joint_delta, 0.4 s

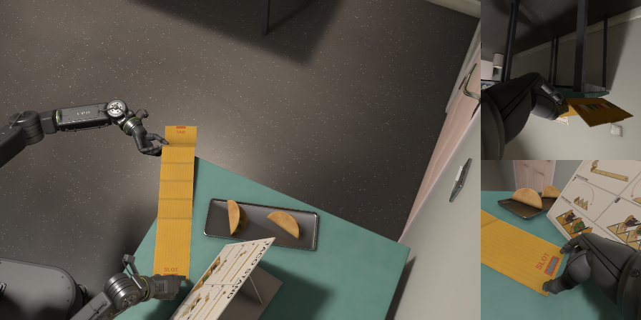R joints 76 10 -64 67 59 -63 50, 651 64 13, -7 41 -91, 98 17 0, 43, tips 15 0 105, 14 76 106, 5 37 61, -8 34 54, -18 33 49. L joints -4 58 15 79 -43 53 -39, 536 491 -6, 92 -15 36, -12 76 64, 0, tips 12 -33 104, 14 -42 105, 3 -42 104, -11 -41 103, -23 -40 92. Torso joints 522. Base. Camera 931 -433 1592, -8 49 -87, 99 17 0

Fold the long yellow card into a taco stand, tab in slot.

R494493496487500503496496t498503500i498499500m500500501r500500501l500500500 L507491499493509505499500t503480491i503513494m500504497r501506498
